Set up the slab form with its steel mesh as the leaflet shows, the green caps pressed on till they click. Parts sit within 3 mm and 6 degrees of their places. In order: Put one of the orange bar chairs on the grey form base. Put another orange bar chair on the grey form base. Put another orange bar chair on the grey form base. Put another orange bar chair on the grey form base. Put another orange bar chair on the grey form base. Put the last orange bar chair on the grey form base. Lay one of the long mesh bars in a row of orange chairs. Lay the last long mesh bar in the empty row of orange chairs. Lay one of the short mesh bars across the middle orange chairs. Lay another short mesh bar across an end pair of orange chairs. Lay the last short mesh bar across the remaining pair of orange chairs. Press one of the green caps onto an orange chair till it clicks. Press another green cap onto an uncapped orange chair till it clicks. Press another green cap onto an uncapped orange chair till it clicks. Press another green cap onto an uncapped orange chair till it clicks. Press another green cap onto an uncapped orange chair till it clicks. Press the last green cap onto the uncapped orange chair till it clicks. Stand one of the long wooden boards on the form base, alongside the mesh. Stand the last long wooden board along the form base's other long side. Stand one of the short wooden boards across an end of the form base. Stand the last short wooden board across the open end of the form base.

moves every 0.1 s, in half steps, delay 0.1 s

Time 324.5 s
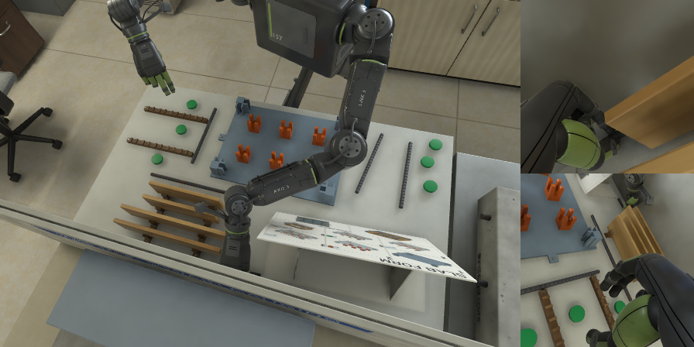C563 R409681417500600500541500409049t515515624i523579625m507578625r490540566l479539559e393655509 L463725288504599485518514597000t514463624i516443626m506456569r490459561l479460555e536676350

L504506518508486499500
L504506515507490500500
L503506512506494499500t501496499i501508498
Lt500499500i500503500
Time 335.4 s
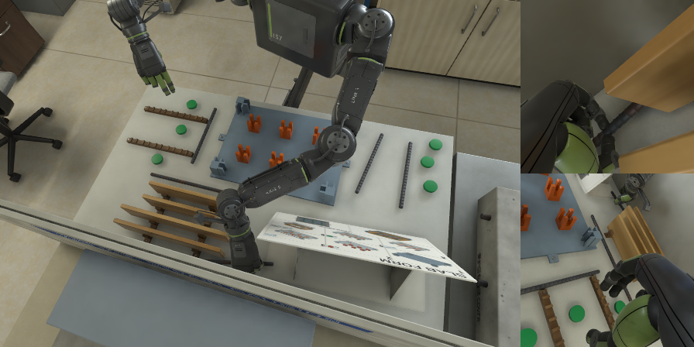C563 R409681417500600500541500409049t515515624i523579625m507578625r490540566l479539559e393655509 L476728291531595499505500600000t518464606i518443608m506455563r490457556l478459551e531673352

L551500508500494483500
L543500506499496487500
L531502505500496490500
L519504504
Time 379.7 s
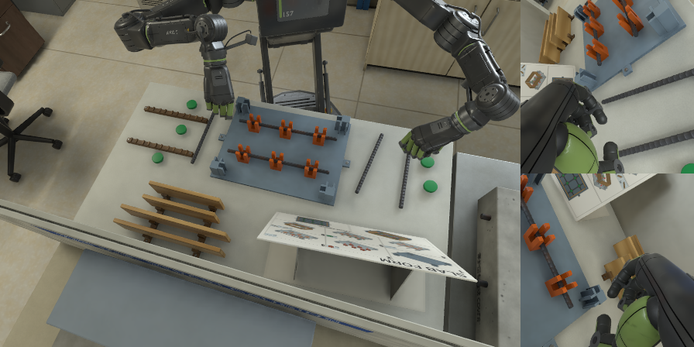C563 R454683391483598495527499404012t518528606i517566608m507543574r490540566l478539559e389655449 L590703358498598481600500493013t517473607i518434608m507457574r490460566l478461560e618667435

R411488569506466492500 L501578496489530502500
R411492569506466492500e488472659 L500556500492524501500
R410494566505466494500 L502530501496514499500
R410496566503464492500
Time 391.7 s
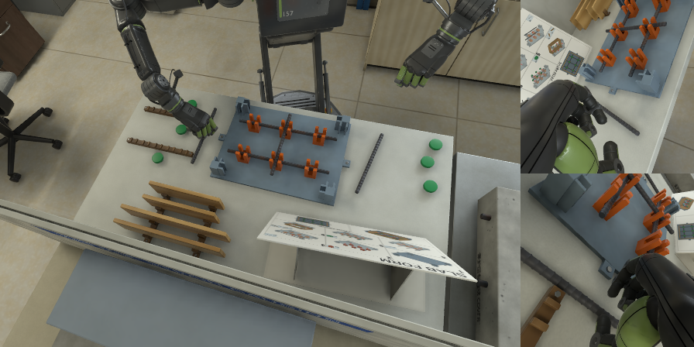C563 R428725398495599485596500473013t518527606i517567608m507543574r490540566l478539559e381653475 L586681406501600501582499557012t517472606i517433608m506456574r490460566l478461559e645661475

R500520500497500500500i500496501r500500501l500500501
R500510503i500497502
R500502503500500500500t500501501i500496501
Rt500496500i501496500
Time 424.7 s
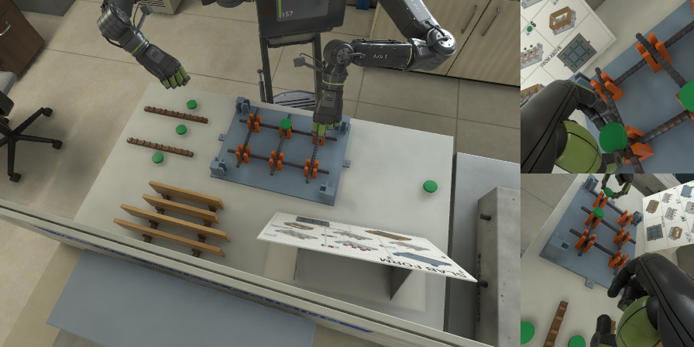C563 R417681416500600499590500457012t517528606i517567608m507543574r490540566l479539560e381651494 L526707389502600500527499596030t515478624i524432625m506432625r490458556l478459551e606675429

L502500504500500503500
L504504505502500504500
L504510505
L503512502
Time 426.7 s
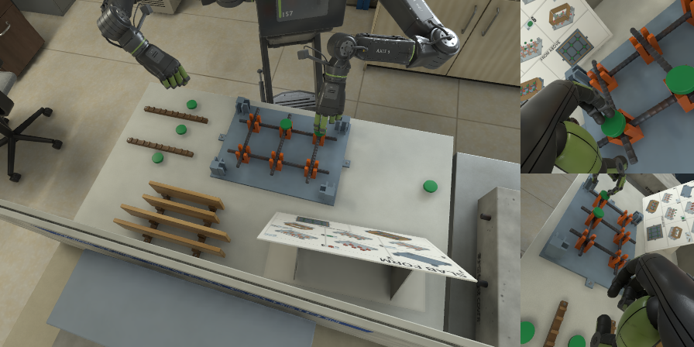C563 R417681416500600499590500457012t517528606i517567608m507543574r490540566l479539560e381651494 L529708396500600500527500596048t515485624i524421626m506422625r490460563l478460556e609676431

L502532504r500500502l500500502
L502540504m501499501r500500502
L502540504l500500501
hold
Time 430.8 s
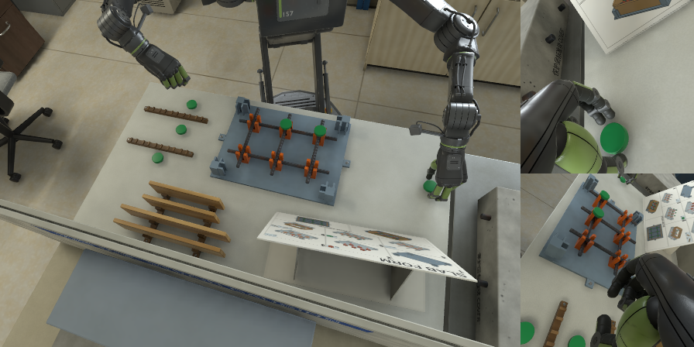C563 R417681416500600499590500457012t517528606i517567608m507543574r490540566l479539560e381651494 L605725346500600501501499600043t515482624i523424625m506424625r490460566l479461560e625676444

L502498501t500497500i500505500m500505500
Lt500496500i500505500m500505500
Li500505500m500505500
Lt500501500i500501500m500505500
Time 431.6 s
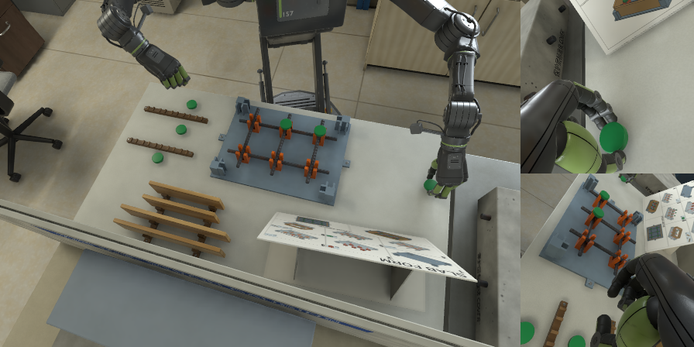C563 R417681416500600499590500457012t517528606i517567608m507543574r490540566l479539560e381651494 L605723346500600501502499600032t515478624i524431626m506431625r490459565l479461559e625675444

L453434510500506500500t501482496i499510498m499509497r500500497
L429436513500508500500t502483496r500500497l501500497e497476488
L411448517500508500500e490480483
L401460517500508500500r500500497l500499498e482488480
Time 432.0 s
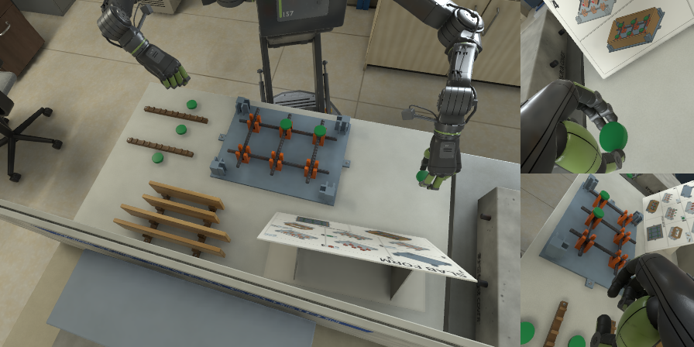C563 R417681416500600499590500457012t517528606i517567608m507543574r490540566l479539560e381651494 L593710348500600500507499600030t515477624i524432626m506432625r491460561l479461555e625671442

L398468518500508500500i498510497m500508497l500500498
L397476519500508500500
L397480519500508500500r499499498l500499498
L395482518502508501500
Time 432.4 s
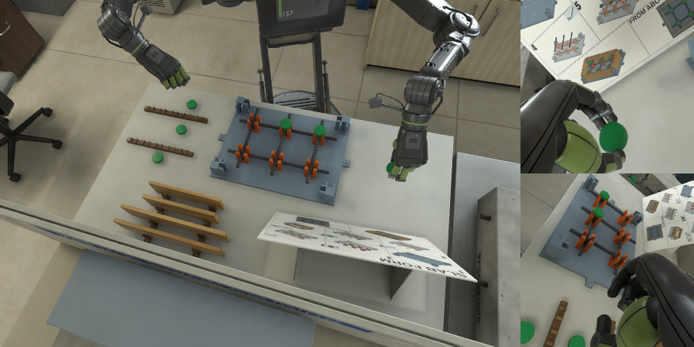C563 R417681416500600499590500457012t517528606i517567608m507543574r490540566l479539560e381650494 L571704352501600500513500599030t515477624i524432625m506432625r491460559l479461553e620669437

L395486518502508501500
L394492520500508500500t502482496r500499499l500499499e453496466
L396494521499508502500e450494466
L396496521499508502500
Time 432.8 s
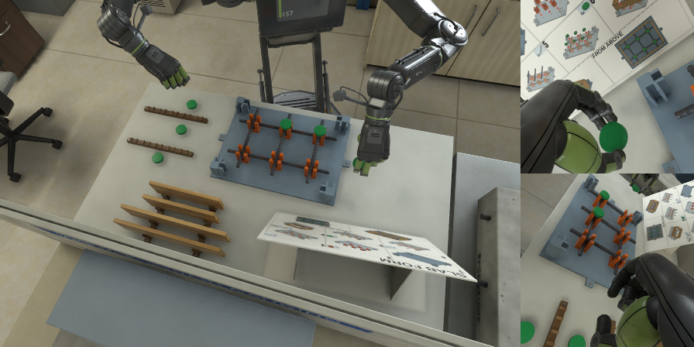C563 R417681416500600499590500457012t517528606i517567608m507543574r490540566l479539560e381651494 L548702356501600501519499598030t515478624i524432625m506432625r490459557l478459552e611669430

L397500519500508500500r500499499
L401508517500506500500
L409512516500506500500
L436518513500508500500
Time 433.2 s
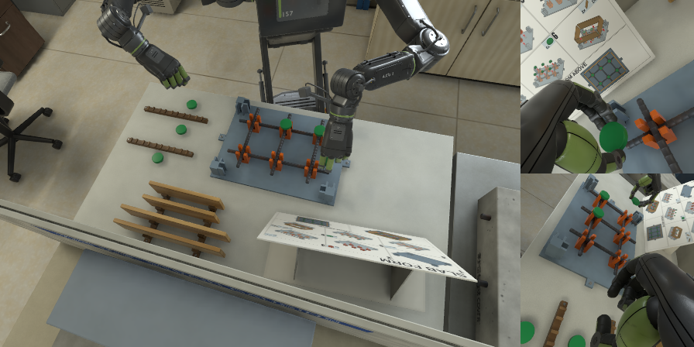C563 R417681416500600499590500457012t517528606i517567608m507543574r490540566l479539560e381651494 L526703359501600500524500597030t515478624i524432625m506432625r490458556l478458551e598669423

L461520509499506502500
L484512505
hold
hold
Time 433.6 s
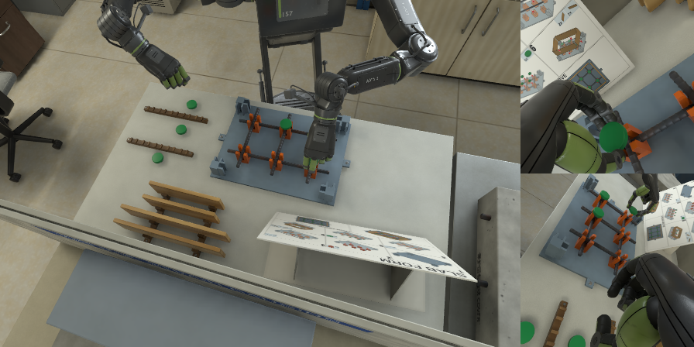C563 R417681416500600499590500457012t517528606i517567608m507543574r490540566l479539560e381651494 L518707360501600500527500596030t515478624i524432625m506432625r490458556l478458551e591672422

hold
hold
hold
L503498502
hold
L503498502
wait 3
L500504503
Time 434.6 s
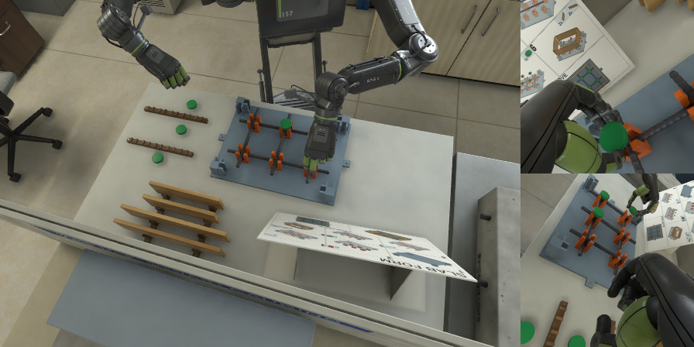C563 R417681416500600499590500457012t517528606i517567608m507543574r490540566l479539560e381651494 L519707361500600500527500596030t515478624i524432625m506432625r490458556l478458551e591672422

L500508503502502501500
L502512501
L502512501
L502514501
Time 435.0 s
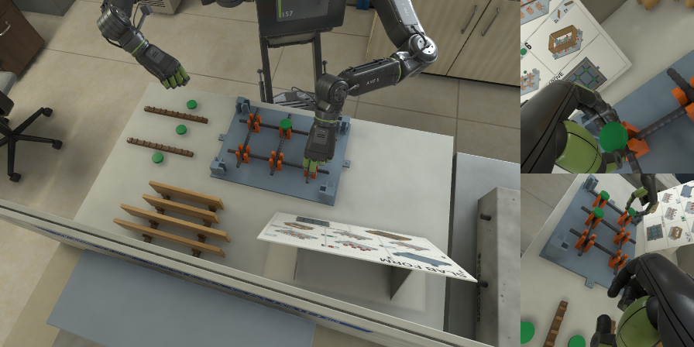C563 R417681416500600499590500457012t517528606i517567608m507543574r490540566l479539560e381651494 L519709361500600501528499596030t515478624i524432625m506432625r490458556l478458551e591673422

L502512501
L502508501
hold
hold
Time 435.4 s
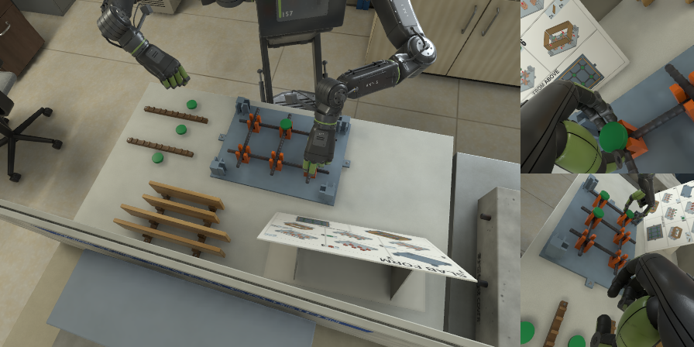C563 R417681416500600499590500457012t517528606i517567608m507543574r490540566l479539560e381651494 L518711360500600501528499596030t515478624i524432625m506432625r490458556l478458551e591674423

L502498504t501486497i499507498m500506498
L502496504t500495499i500502499m500502499
Lt500501500i500499500m500499500
L502494501t500503500i500497500m500497500
L504480508t500505500i500495500m500495500
L506468519t500508500i500490500m500490500r500500503l500501501e510480497
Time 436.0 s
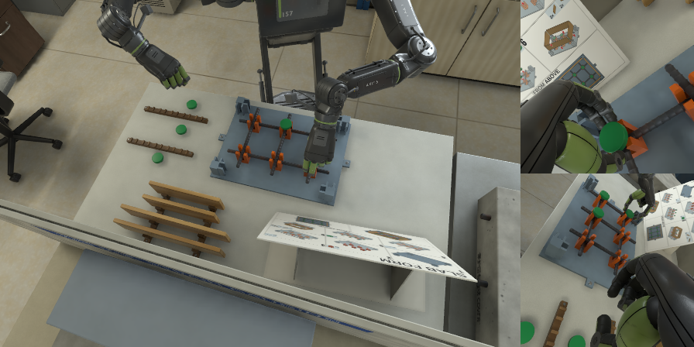C563 R417681416500600499590500457012t517528606i517567608m507543574r490540566l479539560e381651494 L519711361500600501528499596035t515480624i524429625m506430625r490458556l478458551e591674423

L511476535498500499500t500505500i500493500m500492500r500501504l500502505
L514496545t500502500m500496500r500502507l500501504
L511516533l500501503
L506526512r500500504l500500502
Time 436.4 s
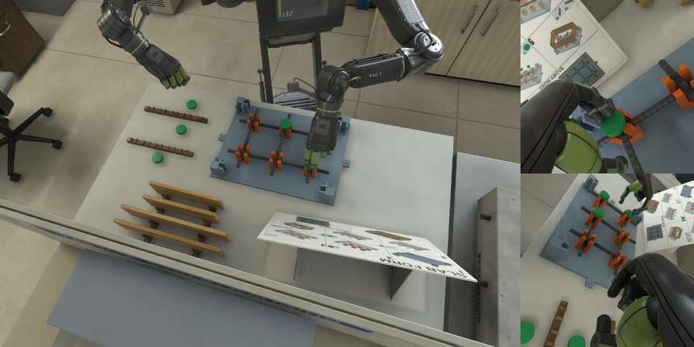C563 R417681416500600499590500457012t517528606i517567608m507543574r490540566l479539560e381651494 L521708368501600500528500596049t515486624i524421625m506421625r490459562l478460555e596673424

L502532501r500500502
L502540504504500498500r500500502l501500502
L504538505i500499501m501499501r500500502
Lm501498501l500500502
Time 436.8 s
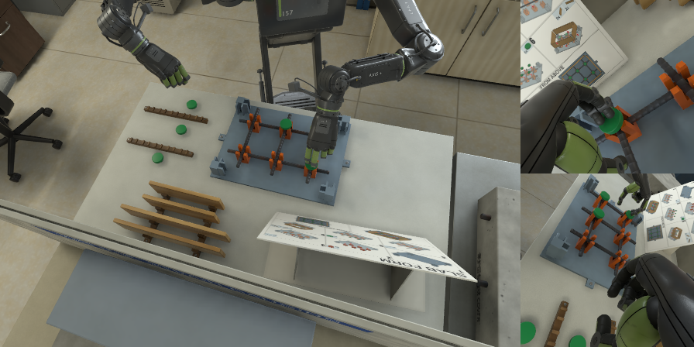C563 R417681417500600499590500457012t517528606i517567608m507543574r490540566l479539560e381651494 L520709368499600496528504596048t515485624i523422625m506423624r490460565l478460557e597675425

Lm501498502r500500501l500500502
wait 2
Rt501497504i499504506m499500504 Li501498501m501497502
Rt501487514i500516516m498505523
Rt501474518i501530517m498522542 L503538502
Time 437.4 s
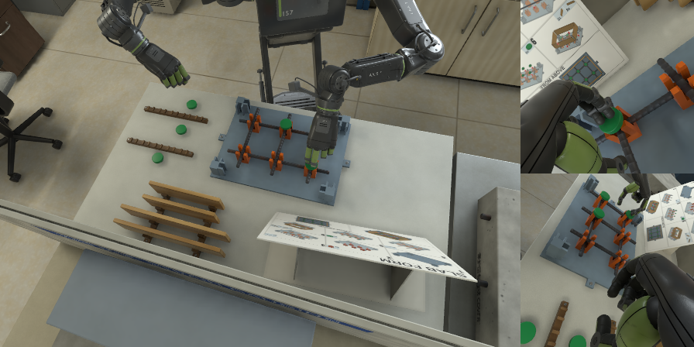C563 R417681417500600499590500457013t517527607i517567609m506543575r490540566l479539560e381651494 L520709368499600496528504596048t515485624i523423625m506423624r490460566l478460560e597675425

Rt499467512i506529510m501555544
Rt498473503i505519501m502553528 Lm501496502
Rt497486498i505509498m501540508 Li500497502m501496503
Rt498494499m500518500 Lm501495503
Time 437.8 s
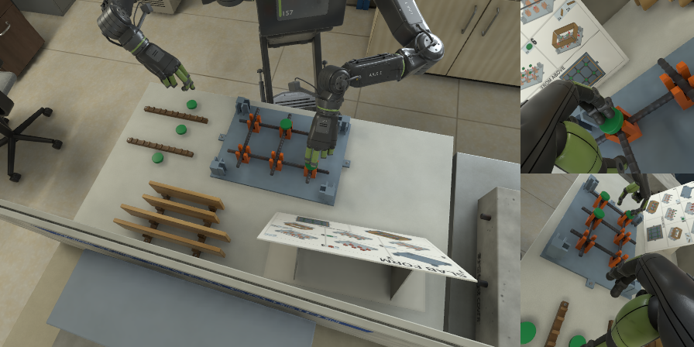C563 R417681417500600499590500457087t517493625i522602625m506589626r490540566l479539560e381651494 L520709368499600496528505596047t515485624i524423625m506423624r490460566l478460560e597675425

Rm500508499
Li501496501
Ri500503499
Li501496500m501494502
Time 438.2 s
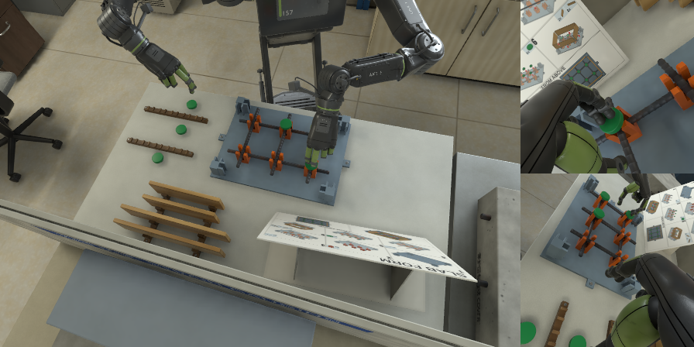C563 R417681417500600499590500457096t515488623i524603625m506606625r490540566l479539560e381651494 L520709368499600495528505596047t515485624i524423626m506423625r490460566l478460560e597675425

Li501495500
hold
R502500501t500515502i500491501m500491500 L503534502
R498502516501504498500t500518502i500488501m500488500 L503518502m501494502
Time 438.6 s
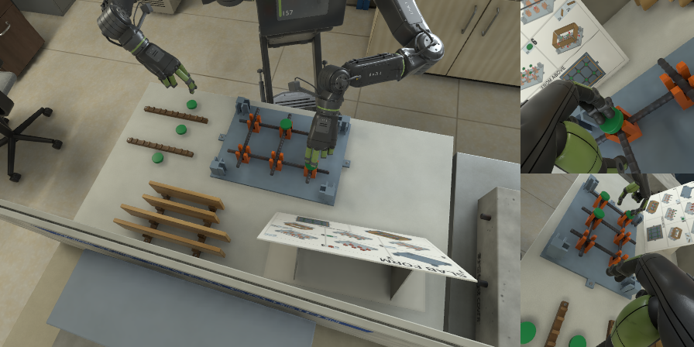C563 R417681417500600499590500457096t515488623i524605624m506606625r490540566l479539560e381651494 L520709368499600495527505596048t515485624i524422625m506422625r490460566l478460560e597675425

R494510535501506498500t500516501i500487500m500488500 L503496502511502495500m501494502
R491532553500506500500t500512500i500490500m500488500 L505462504510508497500m501494502
R491556557t500506500i500488500m500488500 L513428507506514499500i500499500
R495580548500504500500t500506500i500495500m500489500 L528408516502518501500i499503499m499503499e527452500
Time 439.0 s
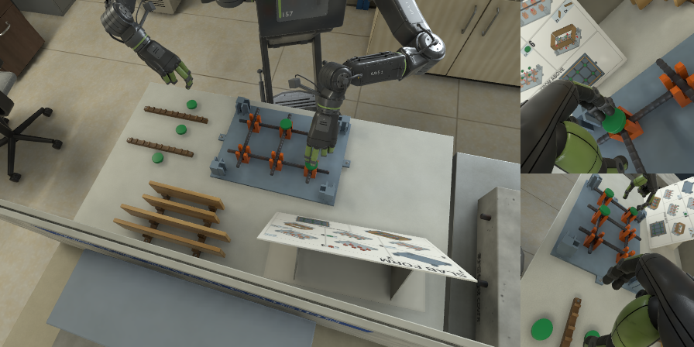C563 R415686425500600499589500454066t515508624i524589625m506590625r490540566l479539560e383651504 L521704368501600500531500595053t515485624i525418626m507416627r490460566l478460560e597673424

R498596533500506500500i500496500m500495500 L547412527500520500500m499505498e545452510
R500600520500506500500m500500499 L563424536500522500500
R500594510500506500500t500499500i500499500m500499500 L576442542502522501500
R501576506t500502500i500499500m500498500e499508502 L584458548502520501500m500501500
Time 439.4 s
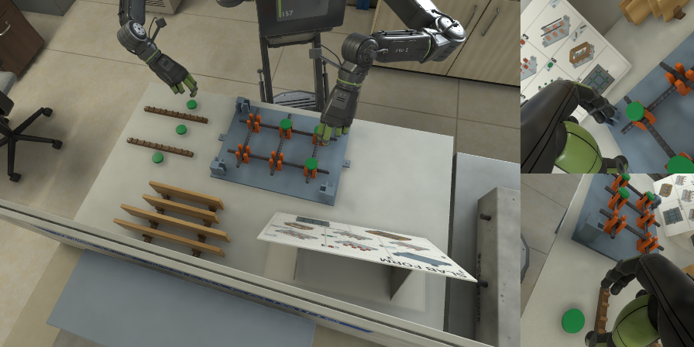C563 R414706431500600500587499451056t515512624i524583626m506583625r490540566l479539560e386650513 L532687374501600500545500589049t515485624i524421625m506421625r490460566l478460560e606664426

R500552503499504502500t499500500m500499501 L588470552501520498500
R502524501t500504500i500498500m500499500 L590480553501522498500
Rt500499500 L590488553502522501500
Rt500499500i500499500 L592494554502522501500
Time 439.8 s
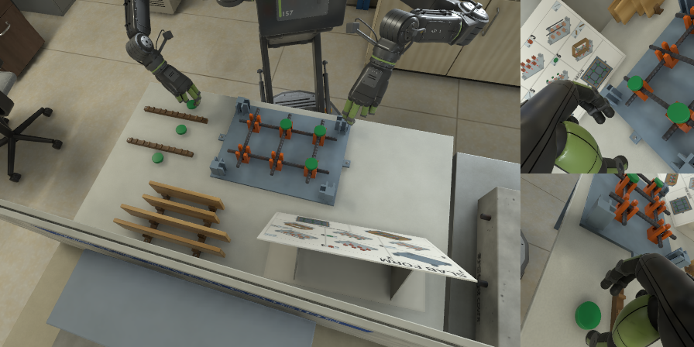C563 R414716431500600499586500448053t515514624i524582626m506581625r490540566l479539560e386651513 L550681385501600500558499581049t515485624i524421625m506421625r490460566l478460560e623662438

L593498552501522498500
L591500551501520498500
L590502553502520501500
L587504551502522501500
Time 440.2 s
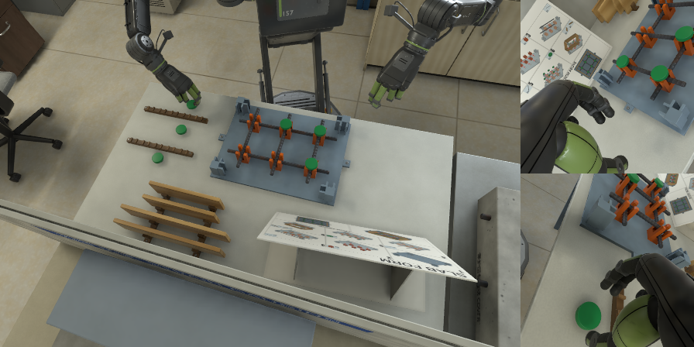C563 R414716432500600499586500449054t515512624i524581626m506581625r490540566l479539560e386651513 L569681397501600500570499571049t515485624i524421625m506421625r490460566l478460560e637663456

L580504546500522500500
L566502535500522500500
L547502527501518498500
L523502512501510498500
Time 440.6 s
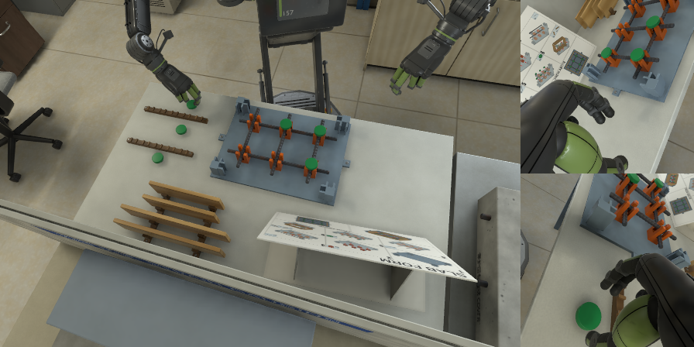C563 R414716432500600499586500448054t515512624i524581626m506581625r490540566l479539560e386651513 L585681406500600500581500559049t515485624i524421625m506422625r490460566l478460560e645661474

hold
hold
hold
hold
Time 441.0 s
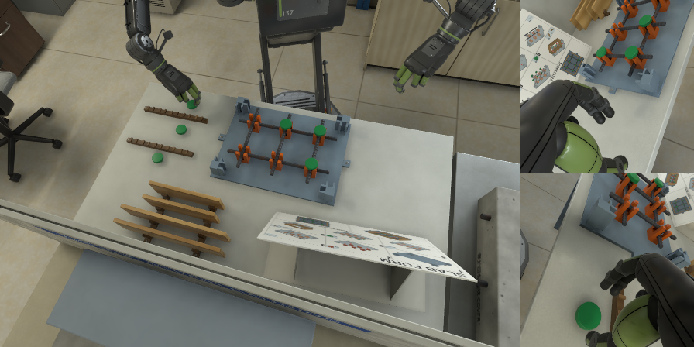C563 R414716432500600499586500448054t515512624i524581626m506581625r490540566l479539560e386651513 L586681407501600500582499557049t515485624i524421625m506422625r490460566l478460560e645660476

hold
R500500497 L500502497
hold
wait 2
R502512501
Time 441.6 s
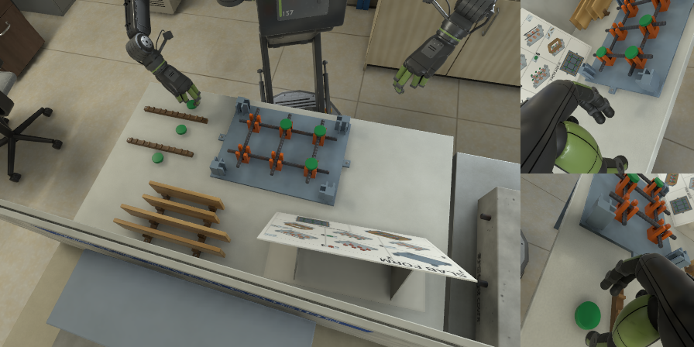C563 R414716431500600499586500449054t515512624i524581626m506581625r490540566l479539560e385651513 L586682406501600500582499557049t515485624i524421625m506422625r490460566l478460560e645660476

R502524501t500501500
R502532501t500506500i500497500m500498500r500500499l500500499
R500532500t500505500i500495500m500496500r500501500l501500500
R501524498t500505500i500495500m500495500r500501500
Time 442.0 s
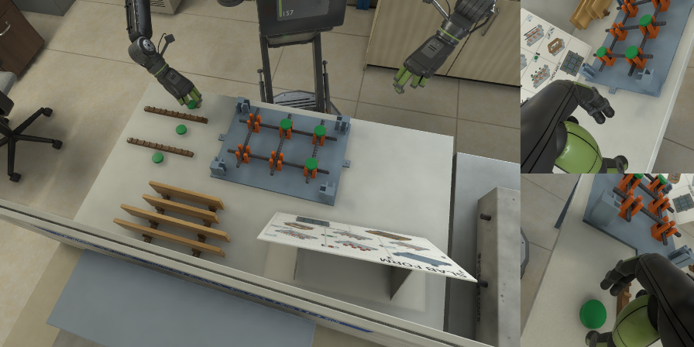C563 R414721432500600500586500449052t515514624i524581626m506581625r490540566l478539559e385651512 L586682406501600500582499557049t515485624i524421625m506422625r490460566l478460560e645660476

R501514498t500504500i500495500m500495500r500500501
R500506500t500504500i500495500m500495500
Rt500504500i500494500m500495500
Rt500504500i500494500m500496500
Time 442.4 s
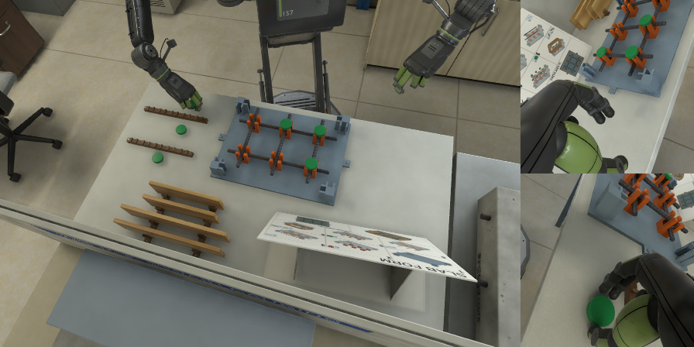C563 R414725432500600499586500449040t515520625i524574626m506574625r490540566l479539560e385651511 L586682406501600500582499557049t515485624i524421625m506422625r490460566l478460560e645660476

Rt500504500i500494500m500496500
Rt500499500i500499500m500496501
Rm500495500
R503496500t500504499i500496499m500499499
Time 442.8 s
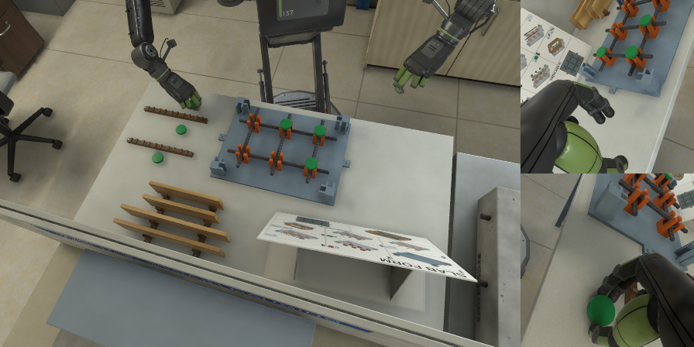C563 R414725432500600499586500449034t515521625i524570626m506570625r490540566l479539560e385651511 L586682406501600500582499557049t515485624i524421625m506422625r490460566l478460560e645660476

R503482500502498501500t501513498i499493499m500498499r500500498l500501498
R505462496502496501500t501514498m500498499r500500497l500500497
R521440488500494500500t501514497i499493498m500496498r500500497
R541430481500492500500i499491498m500495498r500500497l501500497
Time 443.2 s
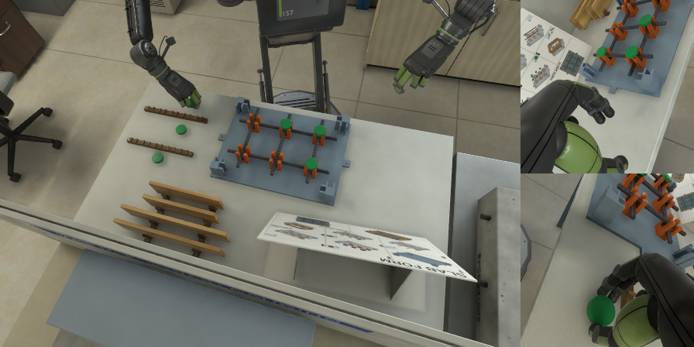C563 R415721431499600500586501450032t515522625i524569626m506569625r490540565l479539558e385651511 L586682406501600500582499557049t515485624i524421625m506422625r490460566l478460560e645660476

R564434470500490500500t501513497r500500497
R581444463500490500500t501514497i499491498m500494498r500500497l501501498
R592456458501490498500t501515496r500500497l500500498
R596468456501490498500t501516496l500500498
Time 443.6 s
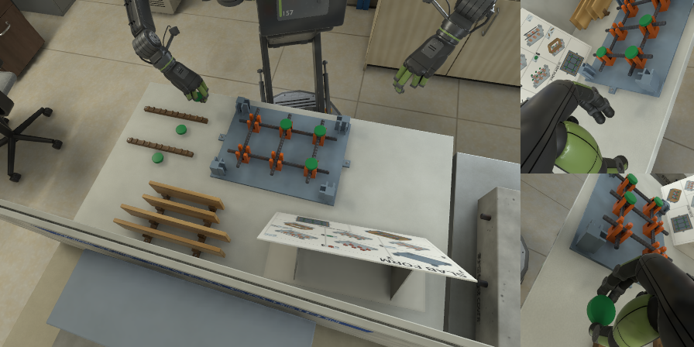C563 R427707425499600499590500456031t515523624i524569626m506569625r490540561l480540555e383650504 L586682406501600500582499557049t515485624i524421625m506422625r490460566l478460560e645660476

R598478453500490500500i499490497r500501497l500500498
R598484453500490500500l500501498
R600490454498490499500t502516496m500493498
R598494453498492499500t502517496r499501498l500501499
